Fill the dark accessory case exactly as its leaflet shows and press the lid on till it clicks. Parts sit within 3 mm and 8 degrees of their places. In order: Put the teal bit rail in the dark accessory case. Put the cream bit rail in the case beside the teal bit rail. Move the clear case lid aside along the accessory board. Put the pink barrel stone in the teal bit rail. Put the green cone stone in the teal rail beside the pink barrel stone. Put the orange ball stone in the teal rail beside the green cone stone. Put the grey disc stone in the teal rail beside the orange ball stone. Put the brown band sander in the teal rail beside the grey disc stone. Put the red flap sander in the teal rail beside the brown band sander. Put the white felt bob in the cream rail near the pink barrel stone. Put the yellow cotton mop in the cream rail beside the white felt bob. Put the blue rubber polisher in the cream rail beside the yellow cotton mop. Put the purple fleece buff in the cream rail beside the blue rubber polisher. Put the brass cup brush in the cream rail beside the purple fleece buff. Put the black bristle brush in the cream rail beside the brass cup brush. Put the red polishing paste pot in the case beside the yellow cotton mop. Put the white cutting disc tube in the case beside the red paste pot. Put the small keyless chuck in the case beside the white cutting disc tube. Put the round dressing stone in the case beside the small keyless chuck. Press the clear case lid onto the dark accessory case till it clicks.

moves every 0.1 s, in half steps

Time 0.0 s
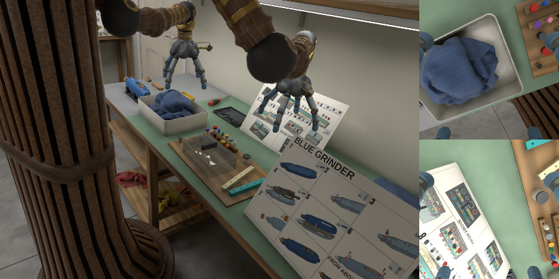C530 R583614504500600500417500555195t500390679i609500679m500609679r391500679e536535411 L478604567500600500583500445195t500610679i610500679m500390679r390500679e439529471

R497498500 L497498500
Le513486499
Le529466493
Le539452492
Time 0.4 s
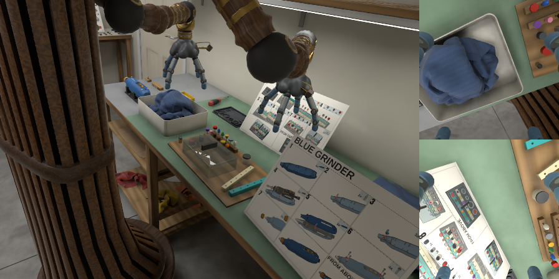C530 R583614504500600500417500555195t500390679i609500679m500609679r391500679e536535411 L478604567500600500583500445195t500610679i610500679m500390679r390500679e441526470

Le541448492
Le541448495
Le540448499
Le538446501
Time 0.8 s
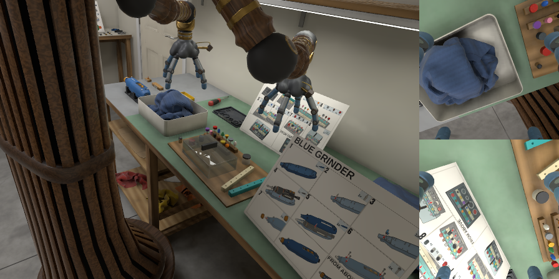C530 R583614504500600500417500555195t500390679i609500679m500609679r391500679e536536411 L478604567500600500583500445195t500610679i610500679m500390679r390500679e450515469

Le538444503
Le537444505
Le535444509
Le535444512
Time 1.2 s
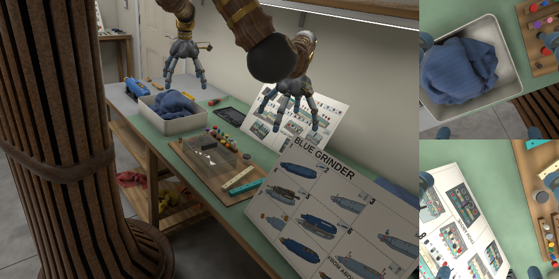C530 R583614504500600500417500555195t500390679i609500679m500609679r391500679e536535411 L478604567500600500583500445195t500610679i610500679m500390679r390500679e458502470

Le532446514
Le522460510
hold
hold
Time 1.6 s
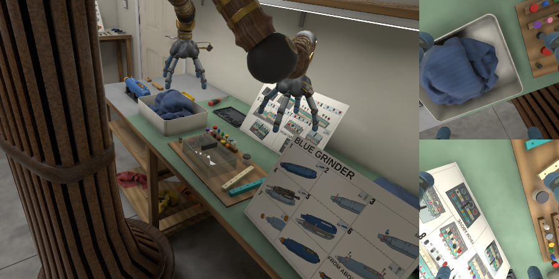C530 R583614504500600500417500555195t500390679i609500679m500609679r391500679e536536411 L478604567500600500583500445195t500610679i610500679m500390679r390500679e463494472

hold
R481496506
R465494515
R449490527
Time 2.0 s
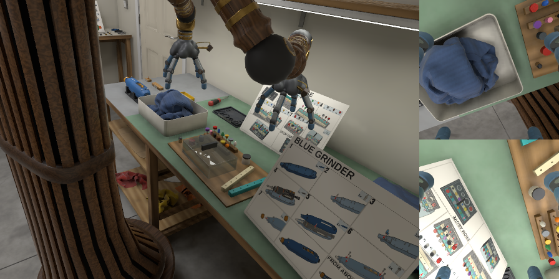C530 R579613506500600500417500555195t500390679i609500679m500609679r391500679e535536411 L478604567500600500583500445195t500610679i610500679m500390679r390500679e463494472

R437490535
R426490540
R418488544
R413488546
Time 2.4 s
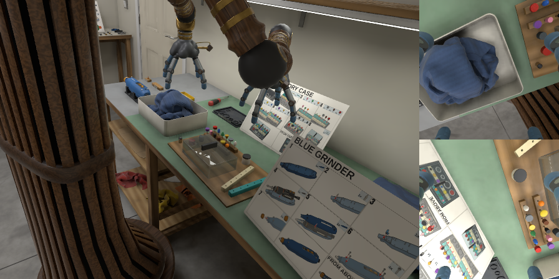C530 R563611516500600500417500555195t500390679i609500679m500609679r391500679e532540415 L478604567500600500584500445195t500610679i610500679m500390679r390500679e463494472

R417488545
R421490541
R430492536
R440492532
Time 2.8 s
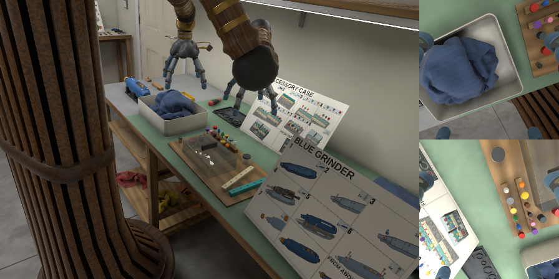C530 R548609524500600500417500555195t500390679i609500679m500609679r391500679e530544421 L478604567500600500584500445195t500610679i610500679m500390679r390500679e463494472

R451494526
R461494519e489514521
R471494515
R483496508
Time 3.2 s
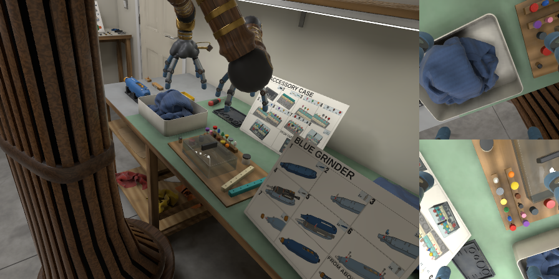C530 R540608529500600500417500555195t500390679i609500679m500609679r391500679e528547426 L478604567500600500584500445195t500610679i610500679m500390679r390500679e463494472

hold
hold
hold
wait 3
R494496500
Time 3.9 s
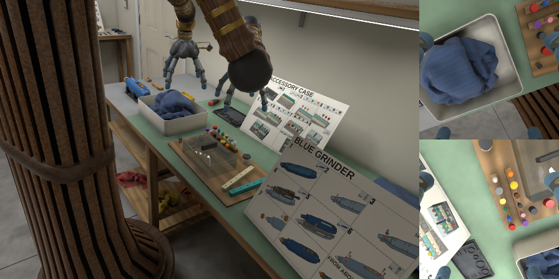C530 R539608529500600500417500555195t500390679i609500679m500609679r391500679e528547426 L478604567500600500583500445195t500610679i610500679m500390679r390500679e463494472

hold
hold
hold
hold
Re503508503 Le503504500
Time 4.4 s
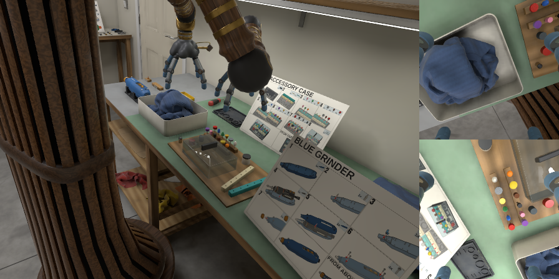C530 R539608529500600500417500555195t500390679i609500679m500609679r391500679e528547426 L478604567500600500584500445195t500610679i610500679m500390679r390500679e463494472

Re506518503 Le503508497
Re508524503 Le504512496
Re508526503 Le504512496
Re507526505 Le504514496
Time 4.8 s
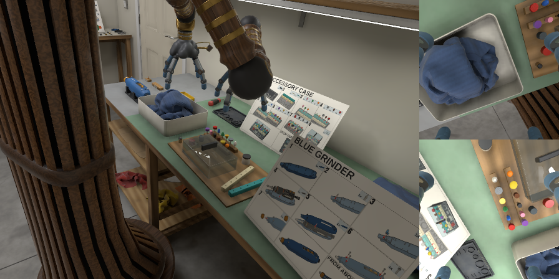C530 R539608529500600500417500555195t500390679i609500679m500609679r391500679e529552426 L478604567500600500583500445195t500610679i610500679m500390679r390500679e464497471

Re507522505 Le504512499
hold
hold
hold
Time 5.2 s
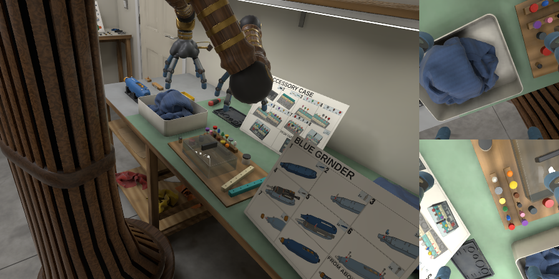C530 R539608529500600500417500555195t500390679i609500679m500609679r391500679e530555427 L478604567500600500583500445195t500610679i610500679m500390679r390500679e464498470

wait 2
B500500499
B499501495
B497504488
B495506480
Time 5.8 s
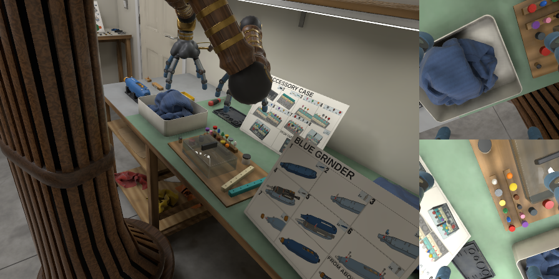C530 R540608527500600500418500557195t500390679i609500679m500609679r391500679e528555425 L480604566500600500583500444195t500610679i610500679m500390679r390500679e463498469

L494498497 B493508472
B491510465
B490512458
B489514451
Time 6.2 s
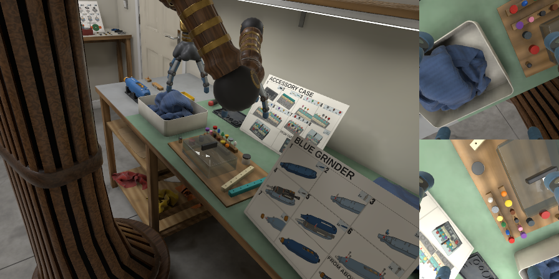C530 R539608512500600500424500565195t500390679i609500679m500609679r391500679e517555412 L484604557500600500576500435195t500610679i610500679m500390679r390500679e457498462

B488516445
B486518440
B485520435
B484521430
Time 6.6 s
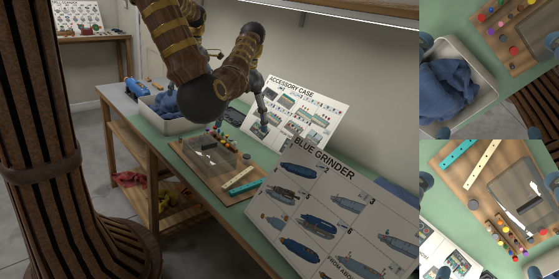C530 R536608487500600500437500578195t500390679i609500679m500609679r391500679e496555392 L489604541500600500563500422195t500610679i610500679m500390679r390500679e446498453

B483522426
B483522423
B482523421
B482524419
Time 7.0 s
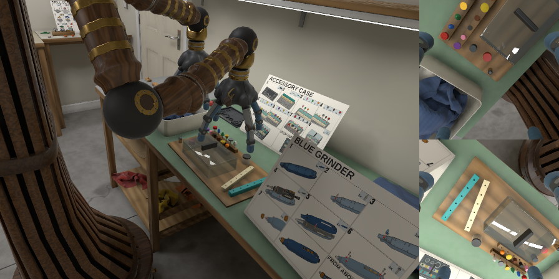C530 R524608455500600500457500590195t500390679i609500679m500609679r391500679e464555373 L492604519500600500543500410195t500610679i610500679m500390679r390500679e430498444

B482525418
B482525418
R497498503 B482524419
B482524420
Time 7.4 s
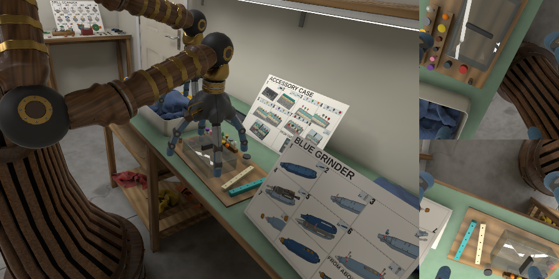C530 R505608427500600500481500598195t500390679i609500679m500609679r391500679e425555362 L489604497500600500519500402195t500610679i610500679m500390679r390500679e410498439

B482523421
B483522424
B484521428
B485520432
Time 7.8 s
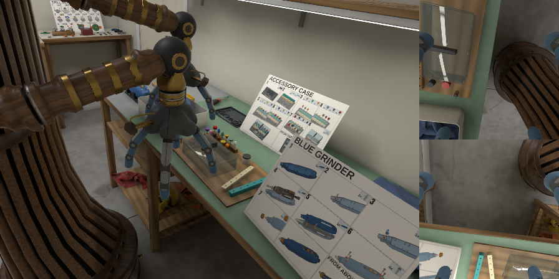C530 R480608404500600500504500600195t500390679i609500679m500609679r391500679e388555360 L482604476500600500496500400195t500610679i610500679m500390679r390500679e391498438

B485519437
B486517442
B488515448
B490513454
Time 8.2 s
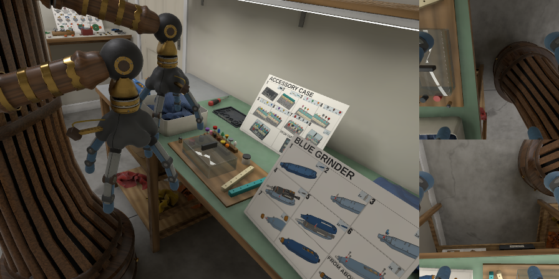C530 R458608392500600500522500598195t500390679i609500679m500609679r391500679e360555364 L472604462500600500478500402195t500610679i610500679m500390679r390500679e377498441

B491511461
B492509468
B494507475
B496505483
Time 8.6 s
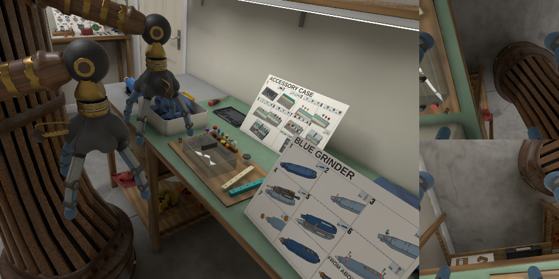C530 R445608386500600500532500595195t500390679i609500679m500609679r391500679e344555369 L466604455500600500468500405195t500610679i610500679m500390679r390500679e369498444

B498503491
hold
hold
hold
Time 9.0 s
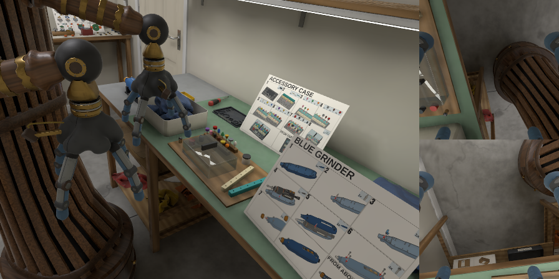C530 R443608386500600500533500594195t500390679i609500679m500609679r391500679e342555370 L466604454500600500467500406195t500610679i610500679m500390679r390500679e368498444

hold
hold
L510502505500506500500t500498500i498500500m500502500r502500500
L522504504499514499500t500492500i492500500m500508500r508500500
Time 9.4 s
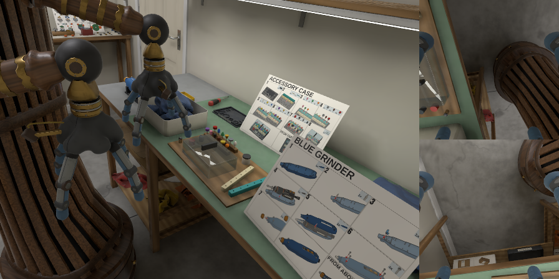C530 R443608386500600500533500594195t500390679i609500679m500609679r391500679e342555370 L466604454500600500465500406195t500609679i609500679m500391679r391500679e369499444

L534508505499522499500t500488500i488500500m500512500r512500500
L538510503497528500500t500489500i489500500m500511500r511500500
L541510504497532500500t500492500i489500500m500511500r511500500
L539510505497536497500t500495500i489500500m500511500r511500500
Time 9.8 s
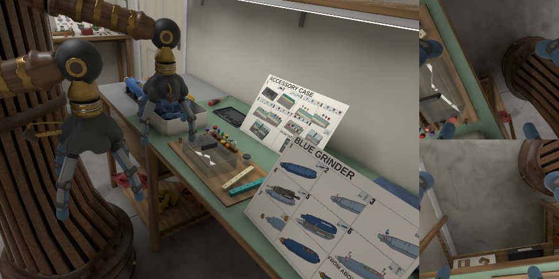C530 R443608386500600500533500594195t500390679i609500679m500609679r391500679e342555370 L475606454500600499447499415171t500595679i595500679m500405679r405500679e376504445

L537508505497538497500t500495500i489500500m500511500r511500500
L535508503497536497500t500494500i489500500m500511500r511500500
L535508503497536497500t500493500i489500500m500511500r511500500
L532508506497536497500t500492500i489500500m500511500r511500500
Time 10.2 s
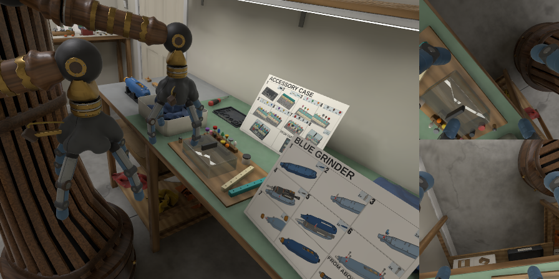C530 R443608386500600500533500594195t500390679i609500679m500609679r391500679e341555370 L483609454501600498425499434149t500588679i581500679m500419679r419500679e382511447

L531506504497536497500t500492500i489500500m500511500r512500500e526522508
L531508504497538497500t500491500i488500500m500512500r512500500e528520510
L530508503497538497500t500491500i488500500m500512500r512500500
L528506504499536496500t500491500i488500500m500512500r512500500
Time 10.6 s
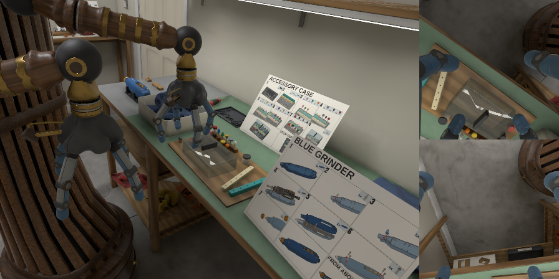C530 R443608386500600500533500594195t500390679i609500679m500609679r391500679e341555370 L490610454502600496409500458124t500577679i567500679m500433679r433500679e387516450

L528508504499536496500t500491500i488500500m500512500r512500500
L528506504496536496500t500489500i488500500m500512500r512500500
L528506504496536496500t500488500i488500500m500512500r513500500
L527508503499536496500t500488500i487500500m500513500r513500500
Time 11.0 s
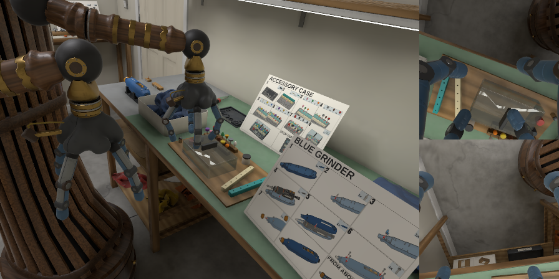C530 R443608386500600500533500594195t500390679i609500679m500609679r391500679e341555370 L497612454504600494401503485097t500564679i553500679m500447679r447500679e392522453

L525508504499536496500t500487500i487500500m500513500r513500500
L527506506499536496500t500487500i487500500m500513500r513500500e525518513
L525506504499536496500t500487500i487500500m500513500r513500500e525518513
L527508503499536496500t500487500i488500500m500512500r508500500e525520515
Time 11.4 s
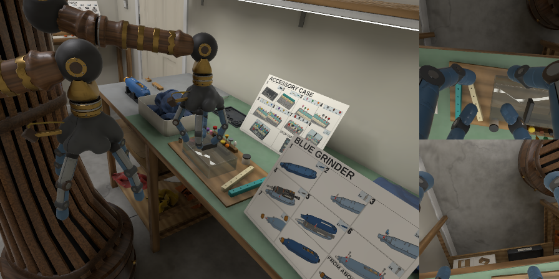C530 R443608386500600500533500594195t500390679i609500679m500609679r391500679e341555370 L503614455504600492401505514065t500547679i538500679m500462679r463500679e397527457

L525508504497538494500t500487499i494500499m500506499r506500499e523520517
L525508504497538494500t500487499i496500499m500504499r504500499
L525508504500536494500t500494498i490500496m500511496r511500496
L525506504500536494500t500499500i499500500m500501500r502500500
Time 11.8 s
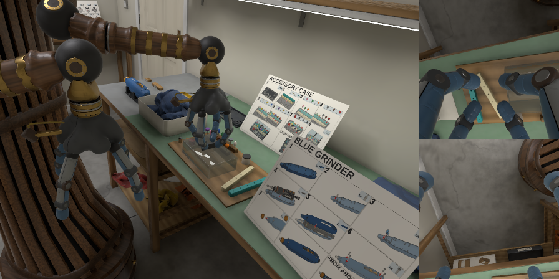C530 R443608386500600500533500594195t500390679i609500679m500609679r391500679e341555370 L509616455506599491409509541041t500532678i529500678m500471678r471500678e401532460

L527506506499536493500t500499500m500499500
L527508503497536494500t500492497i491500496m500509496r509500496
L525508504500536494500t500499501i502500501m500498501r498500501
L525508504500536494500t500500501i499500500m500501500r501500500e528512516
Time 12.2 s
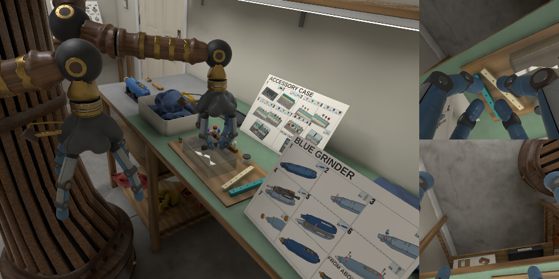C530 R443608386500600500533500594195t500390679i609500679m500609679r391500679e341555370 L515618455507599489425512565031t500528677i524500676m500477676r476500676e407536465

L527508503499536493500t500495498i493500497m500507497r507500497e529510514
L528508504499536493500t500500501i503500501m500496501r497500501e529512517
L528508504499536493500t500501501i505500502r495500502e530512521
L528508504499538493500m500492503e532512520
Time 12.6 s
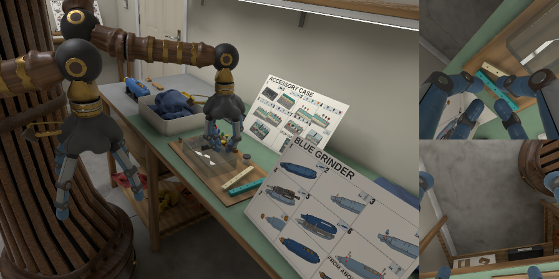C530 R443608386500600500533500594195t500390679i609500679m500609679r391500679e341555370 L522620455508599487447515583035t500529678i526500677m500474677r474500678e412539469

L529508506500536492500
L530510503502536493500
L531512504500536494500
L531512504499536493500
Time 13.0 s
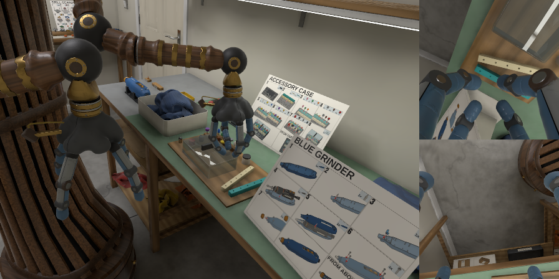C530 R443608386500600500533500594195t500390679i609500679m500609679r391500679e341555370 L529623455508599486473516595039t500529679i529500679m500470678r471500679e419541473

L534512505500536492500
L534514505500536492500e539498519
L537518505500536492500e543496518
L538518503500534492500e546496521
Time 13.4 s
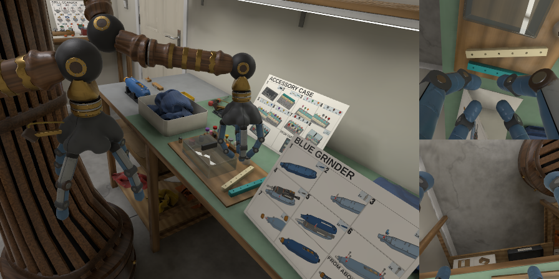C530 R443608386500600500533500594195t500390679i609500679m500609679r391500679e341555370 L537627456510598485502515599039t500530679i529500679m500470678r471500679e427542478

L539524505499532493500e548496524
L542528505499528493500e554490524
L541536504500516494500
L535540503500506497500
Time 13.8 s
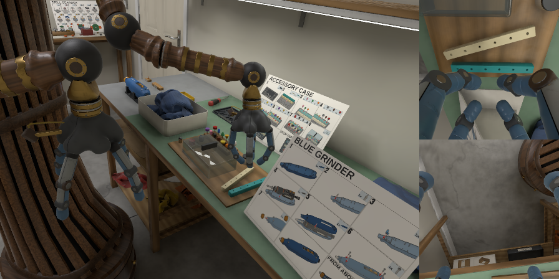C530 R443608386500600500533500594195t500390679i609500679m500609679r391500679e341555370 L546634456510598483522514597039t500530679i529500679m500470678r471500679e438540483

L520540504
L507532502
L500516500
hold
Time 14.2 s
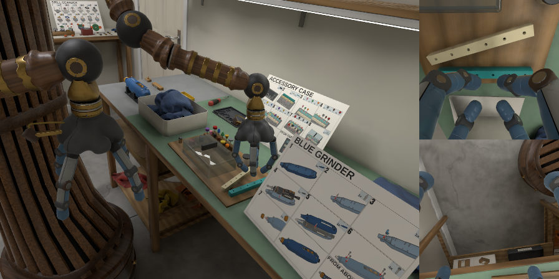C530 R443608386500600500533500594195t500390679i609500679m500609679r391500679e341555370 L549641456510598483523514596039t500530679i529500679m500470678r471500679e444539487

hold
hold
L498498504
hold
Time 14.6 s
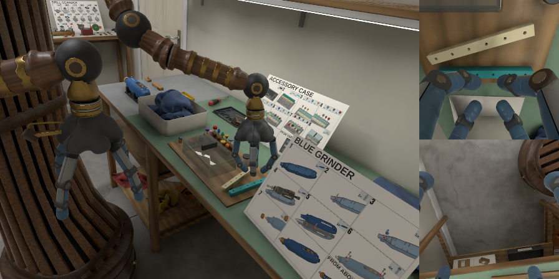C530 R443608386500600500533500594195t500390679i609500679m500609679r391500679e341555370 L549641456511598483522514596039t500530679i529500679m500470678r471500679e444539487

hold
R497502503
R497508503e504510499 Le504504496
R500514503e507518499 Le502512493
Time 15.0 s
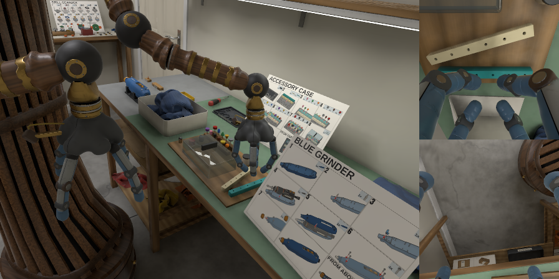C530 R443609386500600500533500594195t500390679i609500679m500609679r391500679e341556370 L549641456511598483522514596039t500530679i529500679m500470678r471500679e443540486

R500518503e507522499 L499496501e500516494
R499520501e506522500 Le500518494
R497526503e504528499 Le499522493
R498530504e504532499 Le499524490
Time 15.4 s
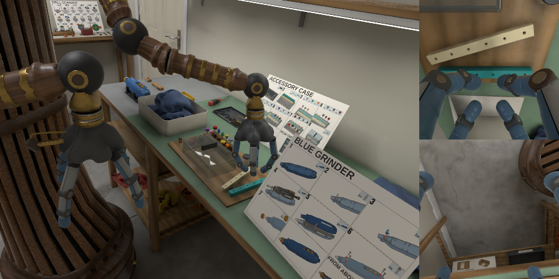C530 R443615386500600500533500594195t500390679i609500679m500609679r391500679e341561370 L549641456511598483522514596039t500530679i529500679m500470678r471500679e441545484

R500532503e506534500 Le499526490
R499534501e506536500 Le499528490
R499538501e504538499 Le499530490
R497540503e504540499 Le499530490
